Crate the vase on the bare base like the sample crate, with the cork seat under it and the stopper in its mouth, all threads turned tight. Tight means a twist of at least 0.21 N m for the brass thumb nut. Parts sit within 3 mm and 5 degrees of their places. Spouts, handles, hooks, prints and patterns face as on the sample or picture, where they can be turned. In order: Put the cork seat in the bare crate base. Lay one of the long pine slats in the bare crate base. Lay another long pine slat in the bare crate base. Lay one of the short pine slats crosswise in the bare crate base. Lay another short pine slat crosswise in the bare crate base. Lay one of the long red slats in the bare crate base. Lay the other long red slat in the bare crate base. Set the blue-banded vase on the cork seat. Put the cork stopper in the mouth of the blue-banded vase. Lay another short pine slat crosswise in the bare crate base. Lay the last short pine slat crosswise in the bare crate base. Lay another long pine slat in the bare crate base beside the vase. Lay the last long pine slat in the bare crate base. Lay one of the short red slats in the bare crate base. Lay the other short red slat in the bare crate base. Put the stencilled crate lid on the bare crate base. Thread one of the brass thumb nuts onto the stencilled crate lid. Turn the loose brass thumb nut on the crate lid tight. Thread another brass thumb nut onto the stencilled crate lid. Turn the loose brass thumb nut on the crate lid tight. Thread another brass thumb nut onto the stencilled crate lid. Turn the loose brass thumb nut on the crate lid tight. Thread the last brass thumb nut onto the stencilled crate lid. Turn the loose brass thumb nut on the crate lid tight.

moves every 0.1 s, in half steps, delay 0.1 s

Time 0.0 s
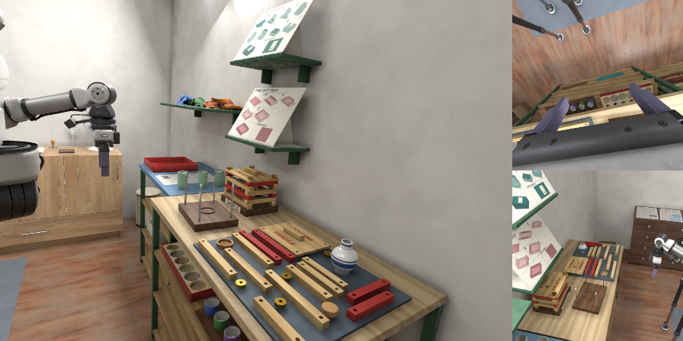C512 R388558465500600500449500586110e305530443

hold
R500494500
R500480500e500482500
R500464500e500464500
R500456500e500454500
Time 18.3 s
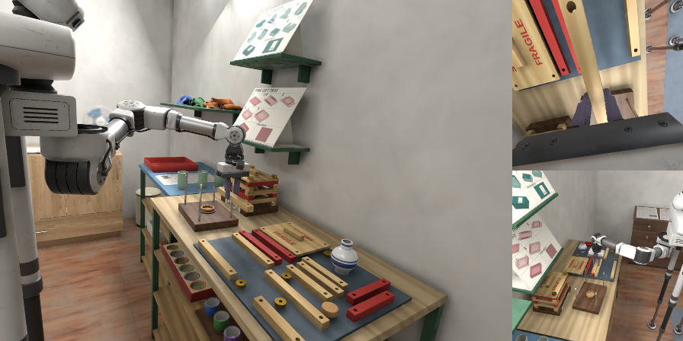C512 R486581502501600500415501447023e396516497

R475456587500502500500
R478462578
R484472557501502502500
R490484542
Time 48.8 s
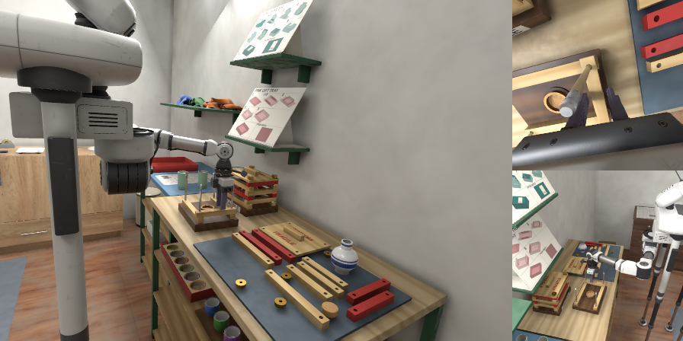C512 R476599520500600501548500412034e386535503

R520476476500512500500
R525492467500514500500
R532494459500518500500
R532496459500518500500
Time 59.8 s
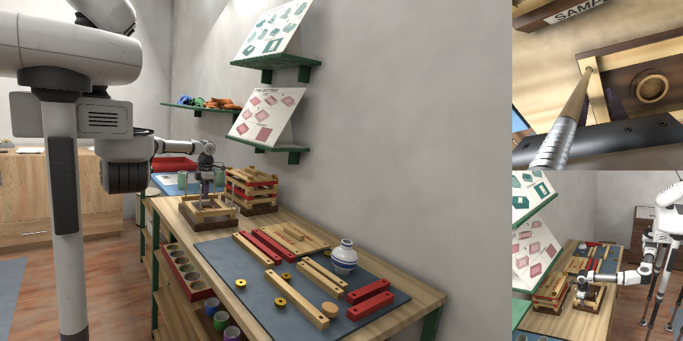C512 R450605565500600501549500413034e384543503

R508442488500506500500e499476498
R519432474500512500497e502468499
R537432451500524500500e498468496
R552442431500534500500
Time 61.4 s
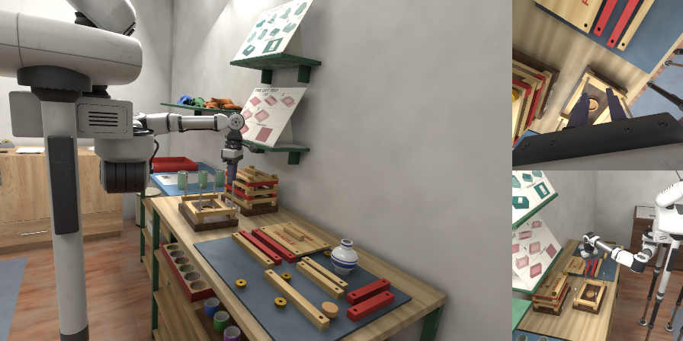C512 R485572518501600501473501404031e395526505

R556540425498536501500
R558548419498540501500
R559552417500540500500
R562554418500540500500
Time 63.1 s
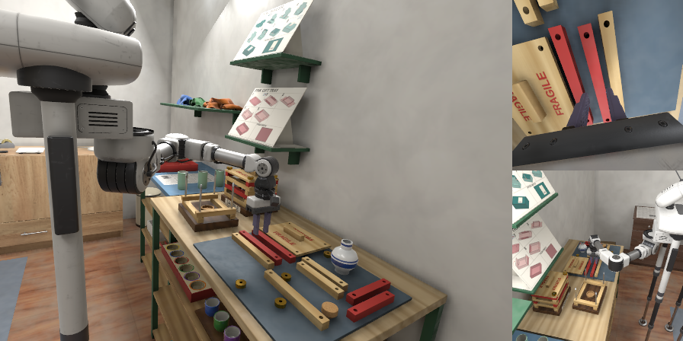C512 R515605478501600500417501444031e431541511

R497544499
R497536499
R500522500
R503514503
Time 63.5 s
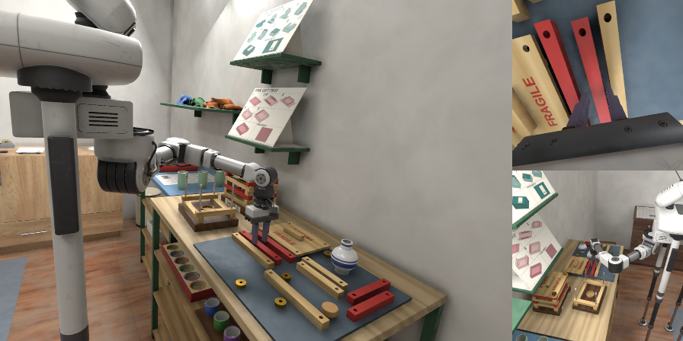C512 R515613477501600500417501444031e431545511

R505510502
R503508503
R503508501
R501506502
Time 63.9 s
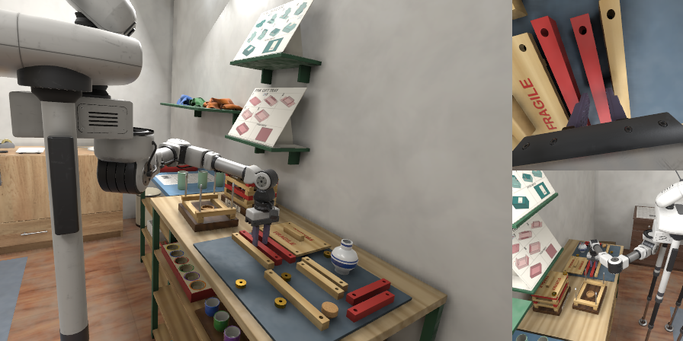C512 R516615478501600500417501444031e432547511

hold
hold
hold
R500506500
R500510500
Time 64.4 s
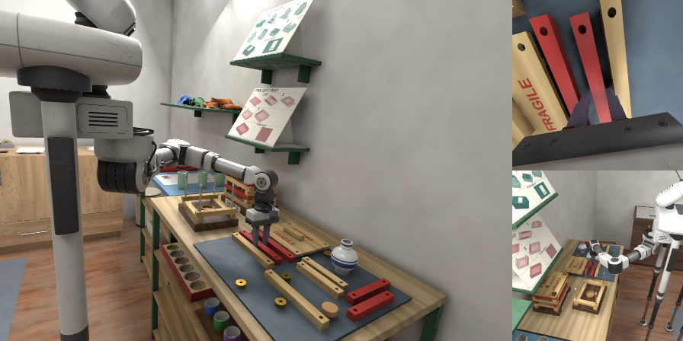C512 R516616478501600500417501444031e432547511

R500512500
R500510500499500503483
R500508500
R499504498500500500500
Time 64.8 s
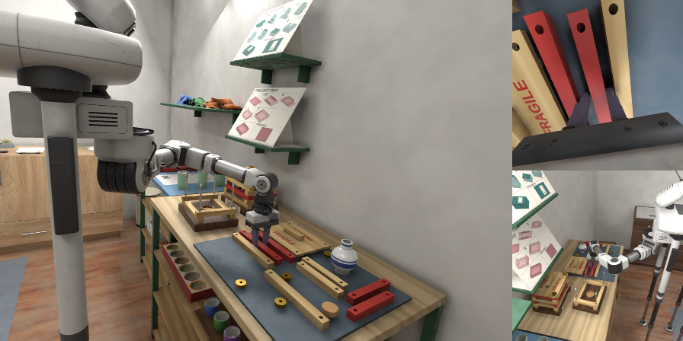C512 R516618478500600500417500444030e432548511

hold
R500502500
hold
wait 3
R500486500
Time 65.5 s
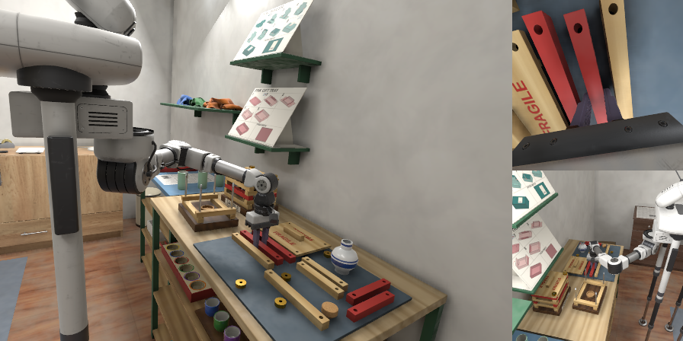C512 R516619478500600500417500444023e432548511

R501468502
R497438508
R491416515
R481406530e465458500
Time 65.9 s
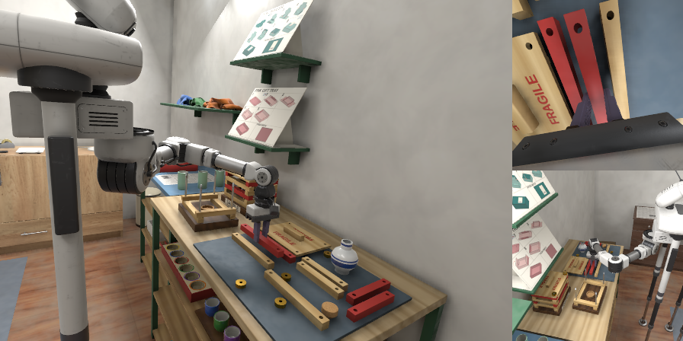C512 R515607479500600500417500444023e430542511

R474406544e458460499
R470408551500502500500e453460497
R471408552e458456494
R470412551501502502500e460462494
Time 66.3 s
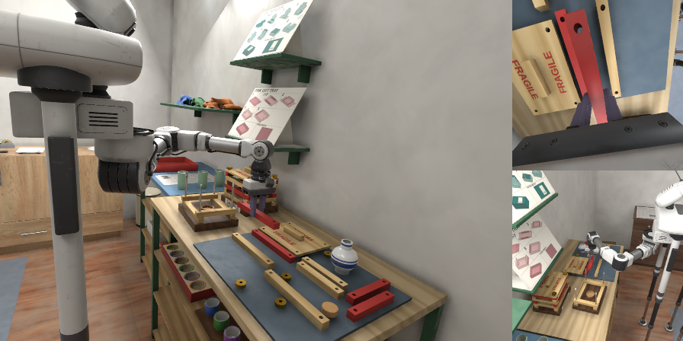C512 R509588489501600500417501445023e421534511

R472412550
R477428541
R481446532500502500500
R484464527
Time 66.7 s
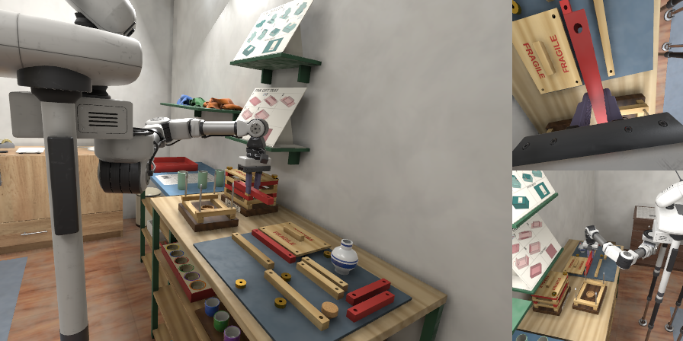C512 R505573497500600500416500445023e416528510

R481478532
R469486553500502500500
R457490576
R447492589500502500500e448480486
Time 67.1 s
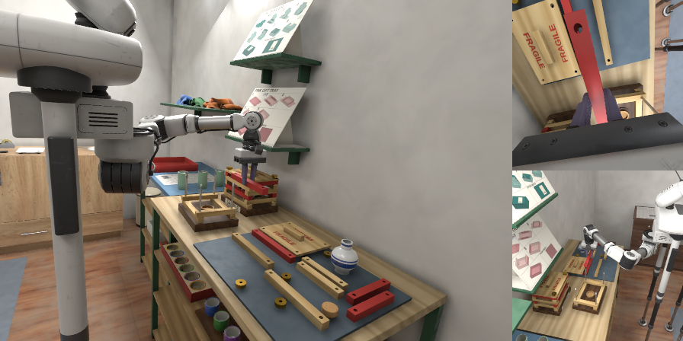C512 R499569506500600500415500447023e411527509

R445494592501502502500e451476484
R445494592501504502500e459488487
R445496592500504500500
R445496594
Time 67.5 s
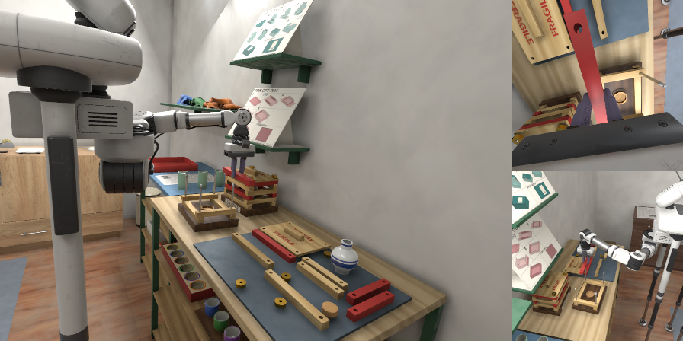C512 R488567525500600500414500449023e401524506

R445496592502502499500
R449506588503504501500
R453516578
R469524553500502500500
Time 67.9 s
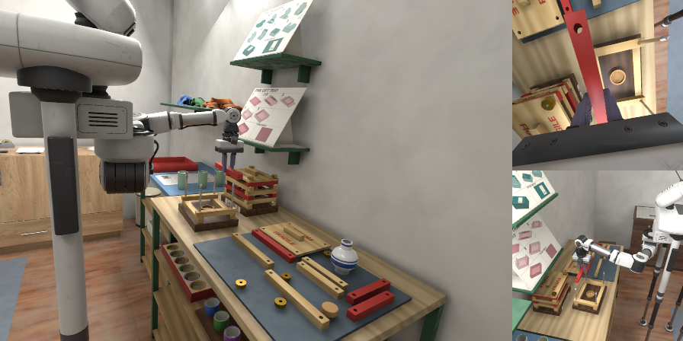C512 R477568544500600500413500451023e396526505

R485526526
R495518509
hold
hold
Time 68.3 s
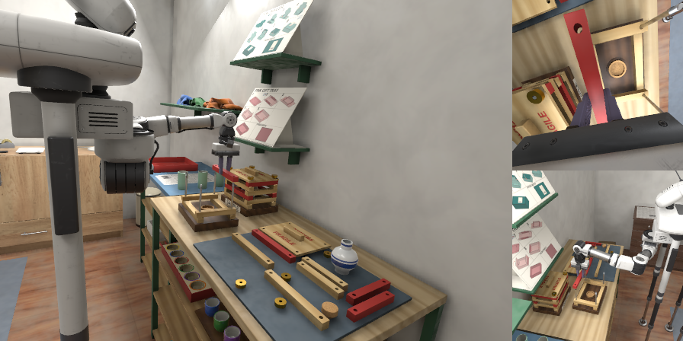C512 R474572549500600500413501451023e395529505

hold
R502504499
R502508499
R500512500
R500514500
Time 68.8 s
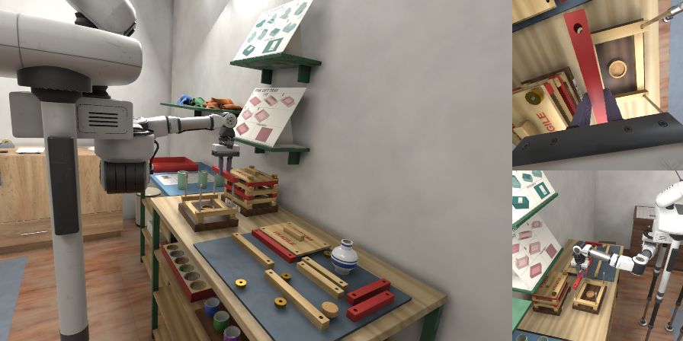C512 R474573549500600500413500451023e395529506

hold
hold
hold
R500516500
R500538500
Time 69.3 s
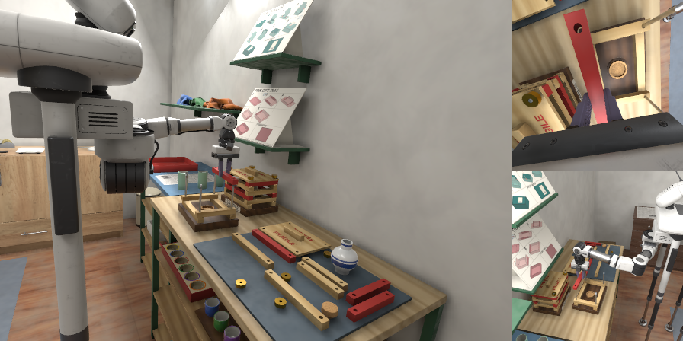C512 R474575549500600500413500451023e395530506

R498568501
R498586501
R500592500
R502584499
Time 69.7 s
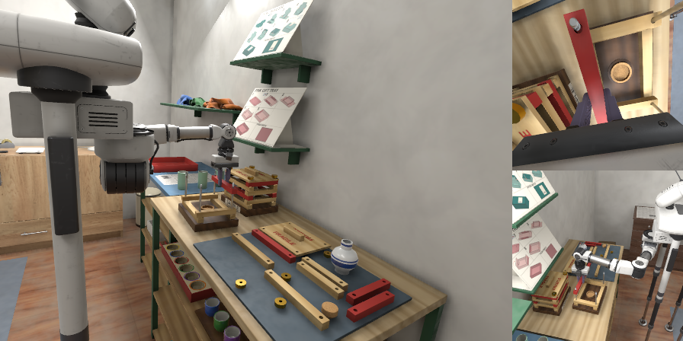C512 R473590549500600500413500451023e393539506

R500560500
R500536500500500500511
R500514500
hold
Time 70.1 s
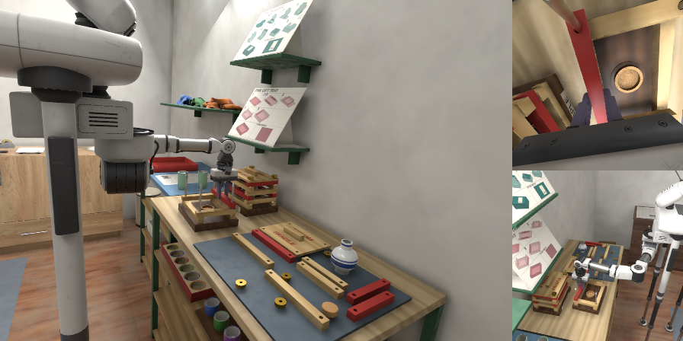C512 R473601549500600500413500451023e393543506

hold
hold
R500500500
hold
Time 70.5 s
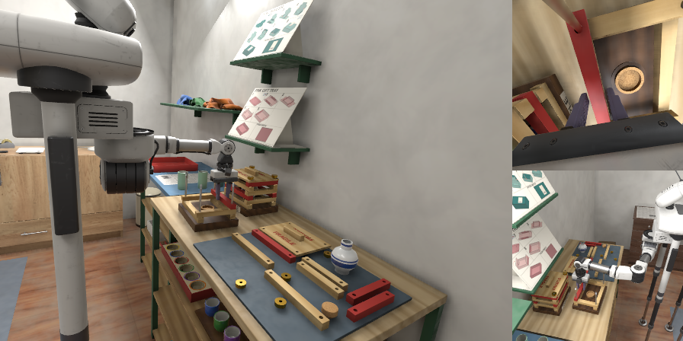C512 R474601549500600500413500451034e393543506

hold
R500484500
R501464497
R509436490
R518416477501500502497
R532410459501498502500
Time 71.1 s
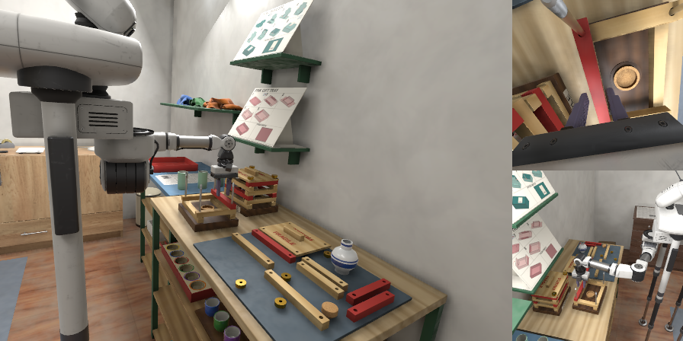C512 R474594549500600500413500451034e393540506

R543418444
R550430436500498500500
R552440435
R542462446499498498500
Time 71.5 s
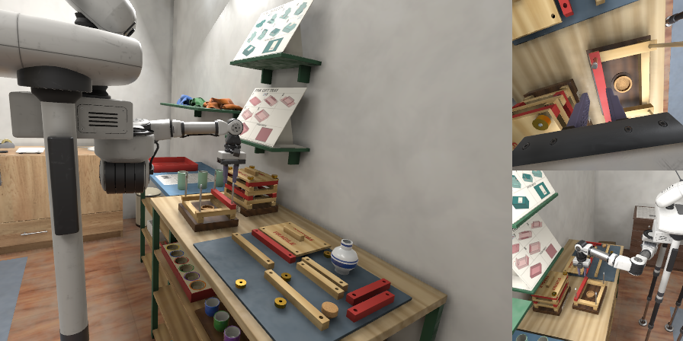C512 R482577538500600501413500450031e398530507

R532484458
R531502460
R540510452500498500500
R550524436
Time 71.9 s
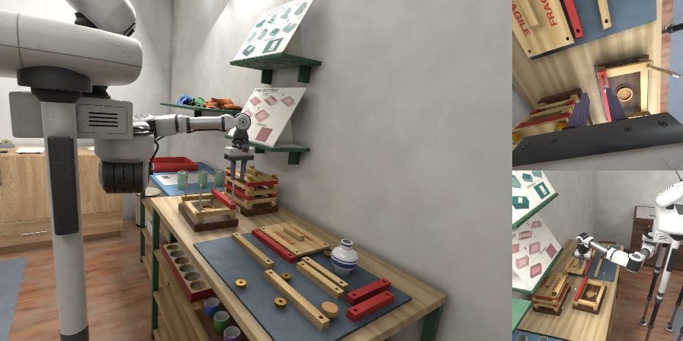C512 R490572528500600501414501449031e402527507

R560536423500498500500
R565544419498498501500
R565548419
R563550420499498498500
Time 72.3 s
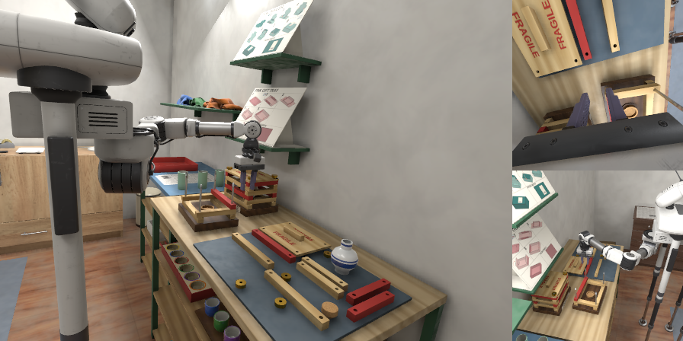C512 R502579513500600501415500448031e412528509

R562548418499496498500
R563548420
R565550419500498500500e575524502
R558556424500498500500e572530499
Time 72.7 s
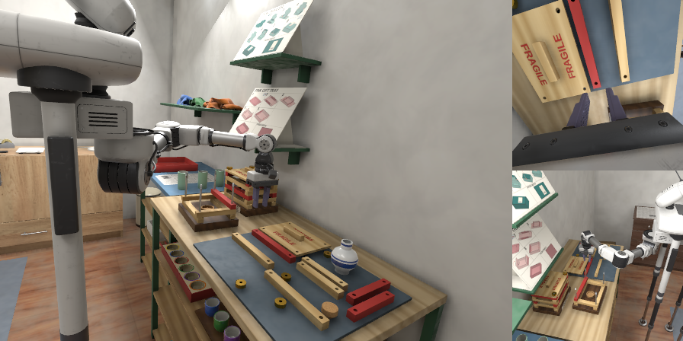C512 R515589496500600500416500446031e426531511

R551560433
R533552457
R517540479
R506522493
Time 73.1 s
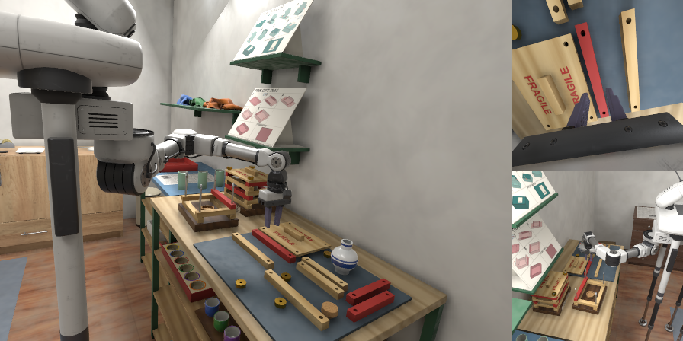C512 R526601483500600500416500445031e439537510

hold
R500500500
hold
hold
hold
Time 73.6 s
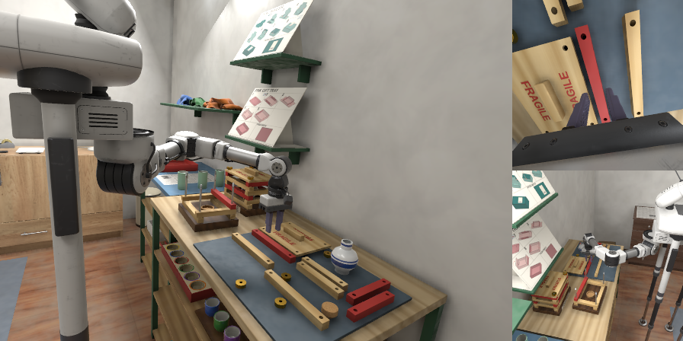C512 R526604482500600500416500445031e440539510

R500514500
R501530502500498500500
R503542501
R501544502
